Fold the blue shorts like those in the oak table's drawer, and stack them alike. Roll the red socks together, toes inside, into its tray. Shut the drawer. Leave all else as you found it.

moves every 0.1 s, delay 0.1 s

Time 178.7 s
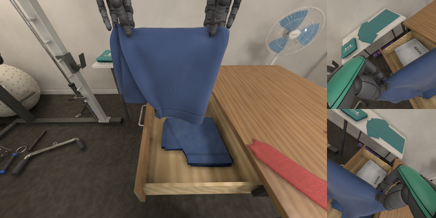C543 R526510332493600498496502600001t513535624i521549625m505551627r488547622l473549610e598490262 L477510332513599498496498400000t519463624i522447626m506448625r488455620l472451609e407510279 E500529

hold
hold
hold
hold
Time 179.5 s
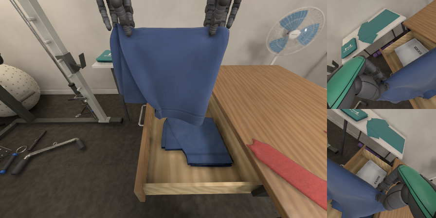C543 R526510332493600498496502600001t513535624i521549625m505551627r488547622l473549610e598490262 L477510332513599498496498400000t519463624i522447626m506448625r488455620l472451609e407510279 E500529

hold
hold
hold
hold
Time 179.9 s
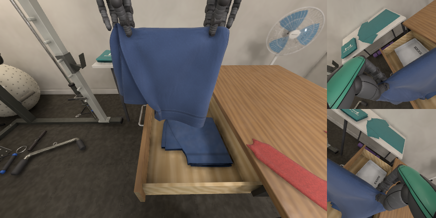C543 R526510332493600498496502600001t513535624i521549625m505551627r488547622l473549610e598490262 L477510332512599498496498400000t519463624i522447626m506448625r488455620l472451609e407510279 E500529

hold
hold
hold
hold
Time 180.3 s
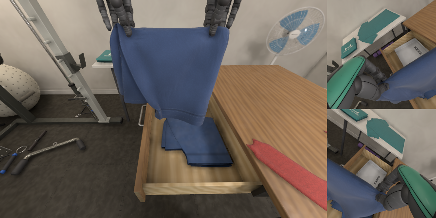C543 R526510332493600498496502600001t513535624i521549625m505551627r488547622l473549610e598490262 L477510332512599498496498400000t519463624i522447626m506448625r488455620l472451609e407510279 E500529

hold
hold
hold
hold
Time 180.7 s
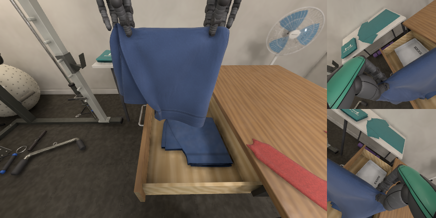C543 R526510332493600498496502600001t513535624i521549625m505551627r488547622l473549610e598490262 L477510332512599498496498400000t519463624i522447626m506448625r488455620l472451609e407510279 E500529

hold
hold
hold
hold
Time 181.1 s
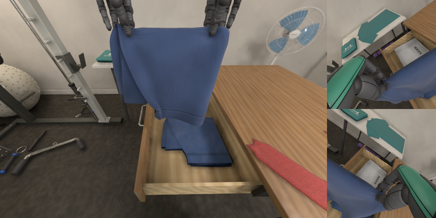C543 R526510332493600498496502600001t513535624i521549625m505551627r488547622l473549610e598490262 L477510332512599498496498400000t519463624i522447626m506448625r488455620l472451609e407510279 E500529

hold
hold
hold
hold
hold
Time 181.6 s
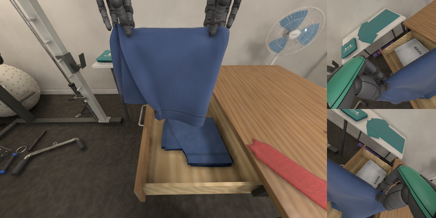C543 R526510332493600498496502600001t513535624i521549625m505551627r488547622l473549610e598490262 L477510332512599498496498400000t519463624i522447626m506448625r488455620l472451609e407510279 E500529

hold
hold
hold
hold
hold
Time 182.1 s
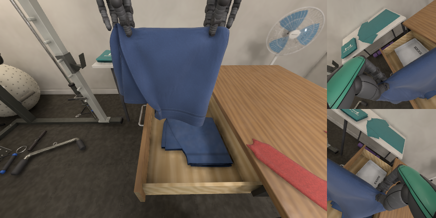C543 R526510332493600498496502600001t513535624i521549625m505551627r488547622l473549610e598490262 L477510332512599498496498400000t519463624i522447626m506448625r488455620l472451609e407510279 E500529

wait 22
R503499497 L502499497
R506499495499500499500 L505500494499500499500
R509500491498500499500e507506499 L509500491498500499500
R512500489497499498500e509509500 L512500489497500499500
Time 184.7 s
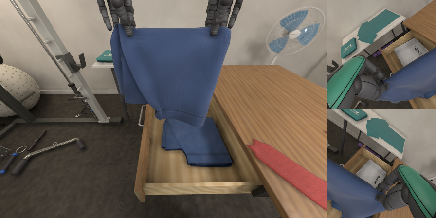C543 R528510330494600497497503600001t513535624i521549625m505551627r488547622l473549610e599491262 L479510330514599497496497400000t519463624i522447626m506448625r488455620l472451609e408510279 E500529

R515501487497499498500e511510498 L514500486497500498500
R517502486497499498500e511507494 L516501485497500498500
R518503484496499498500 L517503483496500498500
R518503484495499497500 L517504483496500498500
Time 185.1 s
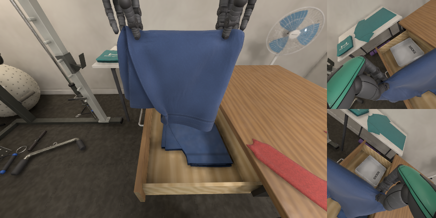C543 R533511326496600494495506600001t513535624i521549625m505551627r488547622l473549610e604494259 L485511325516599493496494400000t519463624i522447626m506448625r488455620l472451609e410509281 E500529

R517504484495499497500 L517505483496501498500
R517505485496500497500 L516505484496501498500e504495500
R516506485496500498500 L515506484495500497500e501492497
R515507485495499497500 L514506485495500497500e501494498
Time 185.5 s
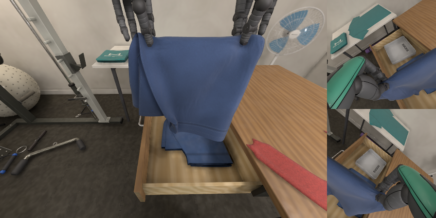C543 R541513319500599488495512599001t513535624i521549625m505551627r488547622l473549610e609497256 L492513318518597487495488401000t519463624i522447626m506448625r488455620l472451609e412507281 E500529

R513507486495499497500 L512507485495500497500
R512507487495499497500 L511508486496500498500
R510508488496499497500 L510508488496500498500
R509508488496499498500 L509508488496501497500
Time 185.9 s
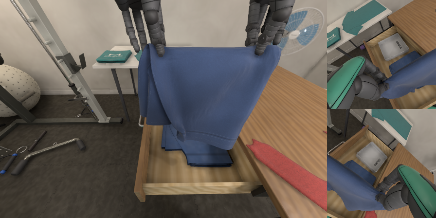C543 R546517314503598482495519598000t513535624i521549625m505551627r488547622l473549610e612500254 L497517313522596482495482402000t519463624i522447626m506448625r488455620l472451609e413508282 E500529

R508509489495500498500 L508509488495501497500
R508511489495500498500 L507510489495501498500
R507513490495500498500 L507513489495502498500
R507515490495500498500 L506515490495502498500
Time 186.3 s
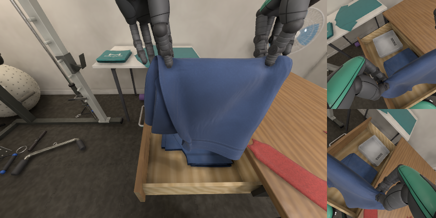C543 R550521309506597476495524597000t513535624i521549625m505551627r488547622l473549610e614502252 L501521308525594475493476403000t519462624i522447626m506448625r488455620l472451609e414511283 E500529

R506517490494501498500 L506517490495501498500
R506519491495501498500 L506518491495501498500
R505520491495500498500 L505520491495502498500
R505521491495500498500e505506495 L505522491495502498500
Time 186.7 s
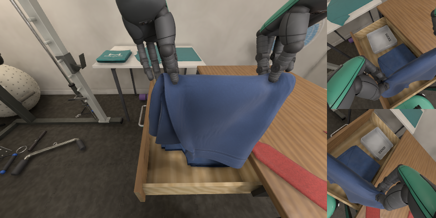C543 R553529305508595468497532595000t513535624i521549625m505551627r488547622l473549610e616506251 L504529304527591468490469405000t519462624i522447627m506448625r488455620l472451609e413515284 E500529

R504523492495500498500 L504523492495502498500e494511500
R504523493495500498500 L504524493495501497500
R503523494495500498500 L503522494495501497500
R503524495495501498500 L503523494496501498500
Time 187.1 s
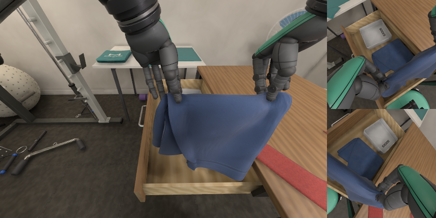C542 R554539302511592462497539592000t513535624i521549625m505551627r488547622l473549610e618509250 L506539301529587461487463408000t519462624i522447627m506448625r488455620l472451609e411521285 E500529

R503520496496501499500 L502520496497501499500
R502518497497500499500 L501518496497501499500
R501513497498500499500 L500513497497501499500
R500510498498500499500 L500510498498501499500
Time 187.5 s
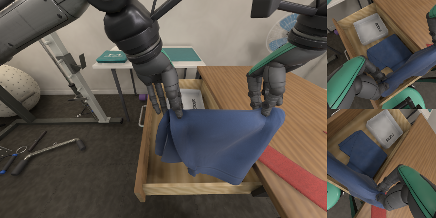C542 R555546300512590458499542591000t513535624i521549625m505551627r488547622l473549610e619511250 L507546299530585457485460410000t519462624i522447627m506448625r488455620l472451609e409525285 E500529

R500505499 L500505499
hold
hold
hold
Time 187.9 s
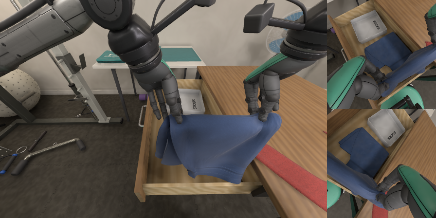C542 R555548300512589457499544590000t513535624i521549625m505551627r488547622l473549610e619512250 L507548299530584456484459410000t519462624i522447627m506448625r488455620l472451609e409526285 E500529

hold
Rm500484491
R500498499 L499499500
hold
hold
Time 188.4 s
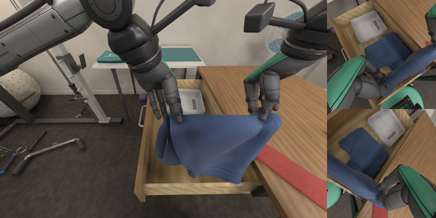C542 R555548300512589457499544590000t513536624i521550625m505552627r488547622l473549610e619512250 L507548299530584456484459410000t519462624i522447627m506448625r488455620l472451609e409526285 E500529

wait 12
R501500503 L500500503
R501501507 L500501507
R501503511500500499500 L501503511
R501505513 L501504513
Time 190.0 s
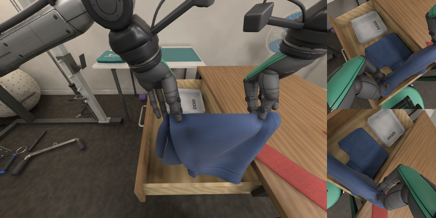C542 R556549302512589457499544590000t513537624i521550626m505552627r487547622l473549610e619512252 L507549301530584456484459410000t519462624i522447627m506448625r488455620l472451609e409527285 E500529

R501507515500500499500 L501506515
R501508515500500499500 L501508515
R501512514 L501512514500500499500
R501515512500500499500 L501515512
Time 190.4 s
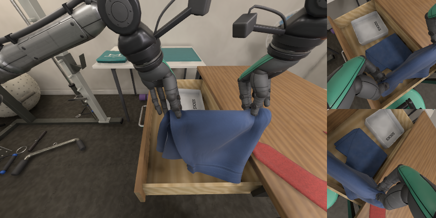C542 R556552309513589457499544590000t513537623i521550626m505552627r487547622l473549610e617512255 L507553307530584456484459410000t519462624i522447627m506448625r488455620l472451609e411529286 E500529

R502519510 L500519510
R501521508501500498500e499502503 L501521508500500499500
R501523507e499503503 L501523507e496509499
R501523507e499505504 L500523507500500499500
